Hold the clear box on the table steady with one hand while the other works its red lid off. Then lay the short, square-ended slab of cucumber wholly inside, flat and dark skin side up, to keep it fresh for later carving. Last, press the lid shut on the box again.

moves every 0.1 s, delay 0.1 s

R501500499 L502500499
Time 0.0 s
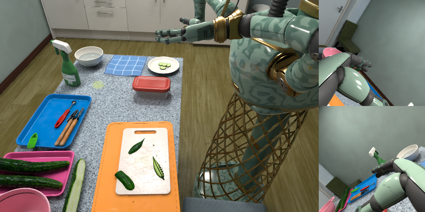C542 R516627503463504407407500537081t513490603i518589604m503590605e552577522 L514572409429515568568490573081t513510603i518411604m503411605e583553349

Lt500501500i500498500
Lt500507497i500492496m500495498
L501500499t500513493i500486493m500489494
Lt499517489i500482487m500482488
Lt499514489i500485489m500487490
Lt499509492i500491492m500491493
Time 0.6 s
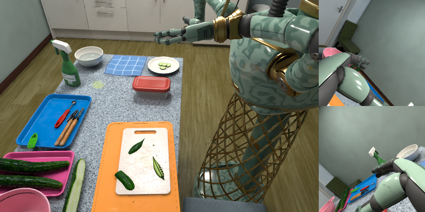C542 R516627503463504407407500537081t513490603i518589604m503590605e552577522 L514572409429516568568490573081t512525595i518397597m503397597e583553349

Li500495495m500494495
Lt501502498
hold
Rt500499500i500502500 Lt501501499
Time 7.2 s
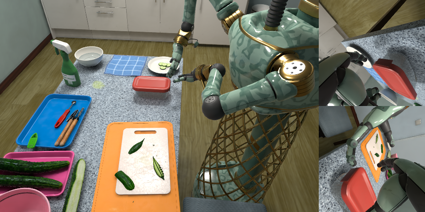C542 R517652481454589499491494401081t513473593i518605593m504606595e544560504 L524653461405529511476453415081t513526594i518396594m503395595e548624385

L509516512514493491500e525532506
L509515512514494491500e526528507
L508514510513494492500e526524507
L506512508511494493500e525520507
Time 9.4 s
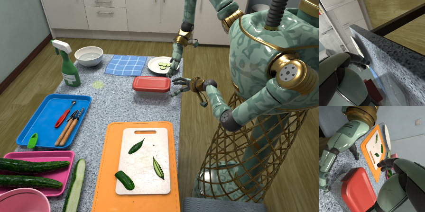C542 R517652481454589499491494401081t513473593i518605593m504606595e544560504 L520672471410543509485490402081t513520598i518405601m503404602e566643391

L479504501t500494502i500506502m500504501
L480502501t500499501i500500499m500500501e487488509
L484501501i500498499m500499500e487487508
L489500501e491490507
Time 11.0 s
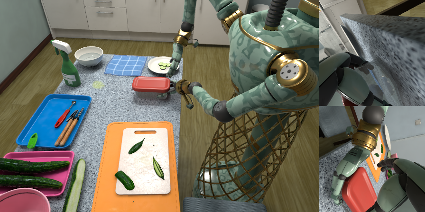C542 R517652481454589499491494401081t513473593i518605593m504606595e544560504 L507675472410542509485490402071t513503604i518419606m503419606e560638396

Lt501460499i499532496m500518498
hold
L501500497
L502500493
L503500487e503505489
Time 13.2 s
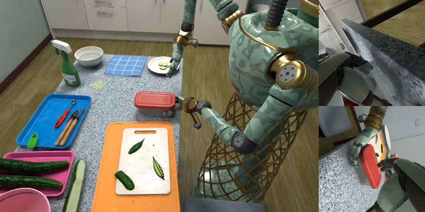C542 R517652480454589499491494401081t513473593i518605593m504606595e544560504 L512675443410542509485490402071t513503605i517419605m503419605e571645369

R500501489
R498502481
R497503474
R497503470
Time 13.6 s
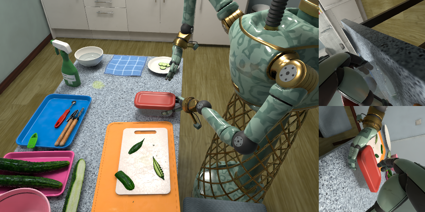C542 R516653475454589499491494401081t513473593i518605593m504606595e544561505 L512675443410542509485490402071t513503605i517419605m503419605e571644369

R496503469
R496503468
R496504468
R496504468
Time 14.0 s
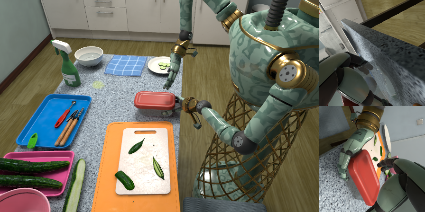C542 R513655461454589499491494401081t513473593i518605593m504606595e537563499 L512675443410542509485490402071t513503605i517419605m503419605e571644369

R496504469
R497505470
R497506472t500503502i500498502m500498502 Lt501461499
R498511479t500504503i500497502m500498501
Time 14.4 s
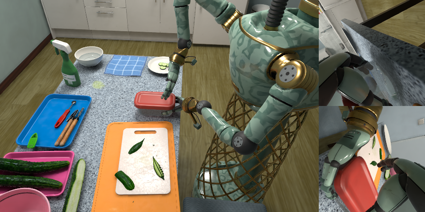C542 R511657447454589499491494401081t513473594i518605594m504606595e530566483 L512675443410542509485490402071t513503605i517419605m503419605e571644369

R499516487t500502502i500498502m500498502
R500518494t500505502i500496502m500498501
R501517498t500500499i500499500m500499501
R502513500i500500499
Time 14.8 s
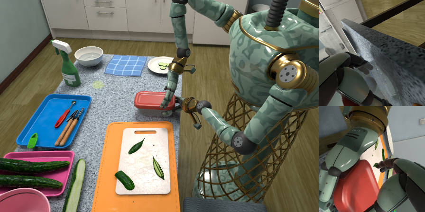C542 R510664443454589499491494401081t513477596i518602596m504603597e526572479 L512675443410542509485490402072t512504605i517420605m503419605e571644369

R502508500i500502499
hold
R501501499t500499500
Rt501497498i500497502m500496503
Ri500495503m500495503
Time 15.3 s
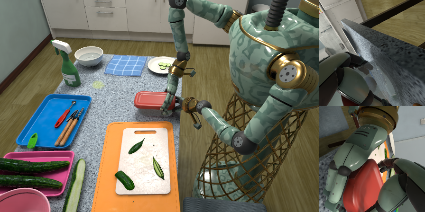C542 R510667443454589499491494401081t512475595i518603595m504603597e524576478 L512675443410542509486490402072t512504605i517420605m503419605e571644369

Ri500495503m500495503
Ri500496503m500495503
Ri500497503m500496503
Ri500497503m500496503
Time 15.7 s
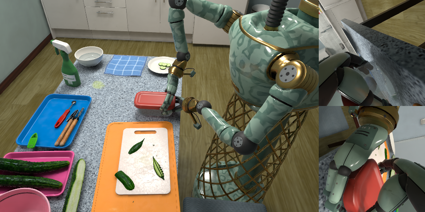C542 R510667443454589499491494401081t513473593i518598599m504597601e524576478 L512675443410542509485490402072t512504605i517420605m503419605e571644369

Ri501500500m500495503
Ri500499500m500495503
Rm500495502
Rt500502502i500494503m500498500
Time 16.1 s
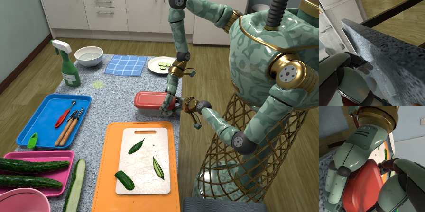C542 R510667443454589499491494401081t513473593i518598599m504593604e524576478 L512675443410542509485490402072t512503605i517419605m503419605e571645369

Rt500510506i500488505m500495500
Rt500517509i500483506m500492501
Rt501517508i500483505m500491501
Rt501517507i500482505m500490502
Rt501516506i500482505m500489502
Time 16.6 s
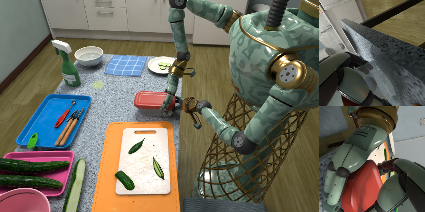C542 R510666443454589498491494401081t512480598i517593602m504590604e524576478 L512675443410542509486490402071t512503605i517419605m503419605e571645369

Rt501515505
hold
Ri500482505
Lt501462499
Rt502511503i500480505m500488501
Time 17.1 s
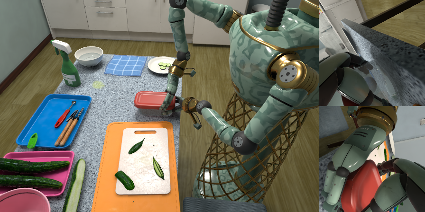C542 R511666443454589499491494401081t512484600i517594602m504590605e524575478 L512675443410542509485490402071t512503605i517419605m503419605e571644369

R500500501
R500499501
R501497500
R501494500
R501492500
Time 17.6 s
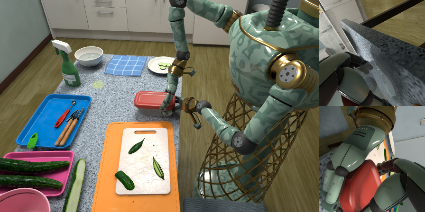C542 R510666443455589498491494401081t514484601i517592602m504590605e525575479 L512675443410542509485490402071t512503605i517419605m503419605e571644369

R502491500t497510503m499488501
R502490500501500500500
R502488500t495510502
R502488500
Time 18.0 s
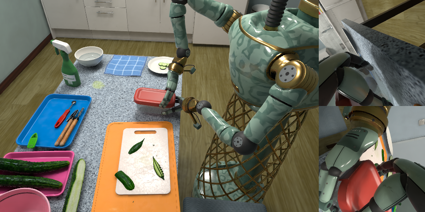C542 R510662443454589498492493401081t515483600i517591603m503589605e526571479 L512675443410542509485490402068t513502605i517421605m503420605e571644369

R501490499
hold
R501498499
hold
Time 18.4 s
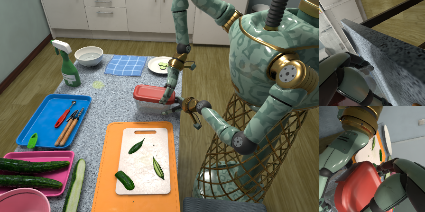C542 R510658443454589499491494401081t513483600i517589603m503588606e528567480 L512675443410542509486490402068t512502605i517422605m503421605e571644369

hold
R501497500t496508502i501485504m501490501 Lt500473501i500521499m501512500
R501494501t496506501i501487503m501491501 Lt500491501i500507500m500504500
R501490503t496504501i500488503 Lt500501500i500499500m500499500
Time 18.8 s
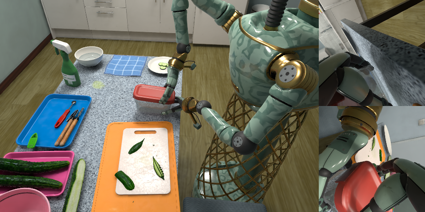C542 R510658443454589499491494401081t513483600i518589604m503588606e529567480 L512675443410542509486490402068t512503605i517422605m503421605e571644369

R500486506t498504501i499489503m500493501 Lt500502500i500498500m499498500
R498483511i499492502 Lt500502500i500497500m500497500
R497483516t500504501m499495500 Lt500502500i500496500m500496500
R497485521t501505501i500493502 Lt500511495i500486497m500488498
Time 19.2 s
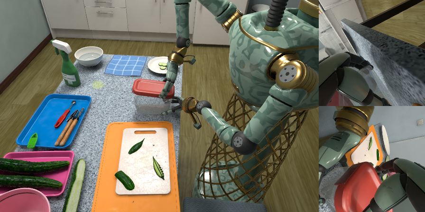C542 R509651447454589499491494401081t511480599i518588604m504587606e535560488 L512675443410542509485490402076t513507604i518419605m503418606e571644369

R495488526 Lt500512494i500488497
R494492531 L504499499t500509495i500493498m500493498
R494495534500500500500t500503501 L508499498t500501499
R493496533e526519546 L514498498t500497502i500501500
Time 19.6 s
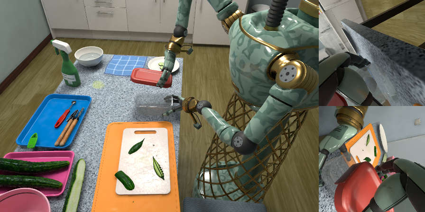C542 R507647460455589498492494401081t513481599i518589604m503588606e545562507 L513675443410542509485490402081t513517599i518407602m503407604e572645368

R493497531501501501500i499492502 L517497498
R495498527 L520496496499501501500
R497498521 L523494494499502503500t500501499i500497498m500497498
R498498516 L522492493498503505500t500502499
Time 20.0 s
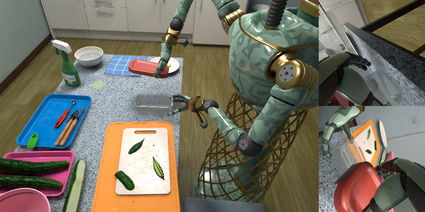C542 R504646472454589499491494401081t513481599i518589604m503587606e549562511 L519674443410542509485489402081t513514601i518408602m503407603e575646366

R499499511501499500500 L518490493496504508500
R500499506 L513489493494506511500t500502499i500499500m500499500
L508490491493508513500
L505490490492508514500
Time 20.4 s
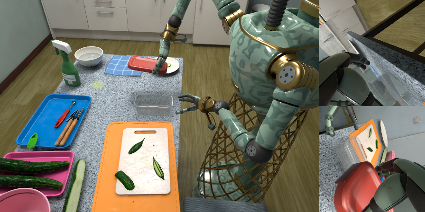C542 R503645477454589499492494400081t513481599i517588604m503587606e548560508 L526669440406532513480482404081t513516600i518405600m503404602e580646361

R501500499 L503489489492508515500
L503489489492509515500
L502490489492509515500
L502491489492508514500
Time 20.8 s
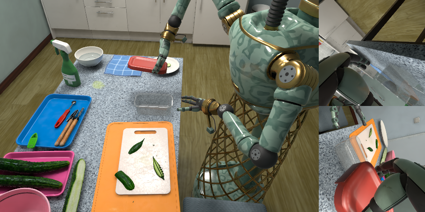C542 R503645477454589499492494401081t513481599i517588604m503587606e548560508 L528663435404511524473463411081t513517600i518405601m503404602e580641353

Rt498503501m501495501 L502491489492508514500
L502492489492508515500
L502492489492508515500
L502492488491508515500
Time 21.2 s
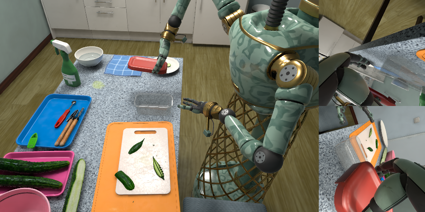C542 R503645477454589499492494401081t513481599i517588604m504587606e548560508 L528660432406496534473449419081t513517600i518405601m503404602e580637348

L502492488491508515500
L501493489492509514500
L501494489492509514500
L500494488491508515500
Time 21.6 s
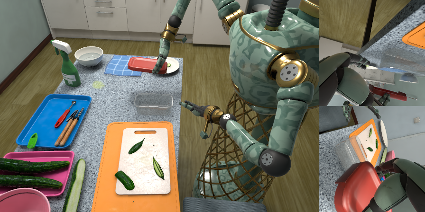C542 R503645477454589499492494401081t513481599i517588604m504587606e548560508 L529656427414482547476433430081t513517600i518405601m503404602e581632343

L500495488491508515500
L499495488491508514500
L499495488491508514500
L499496488491508514500
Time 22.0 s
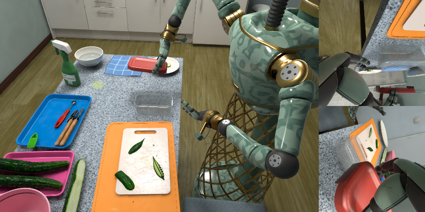C542 R503645477454589499492494401081t513481599i517588604m504587606e548560508 L529653422428471563485418444081t513517600i518405601m503404602e583627338

L499496488491508514500
L498496488491508514500
L497497489491509514500
L496498489491509514500
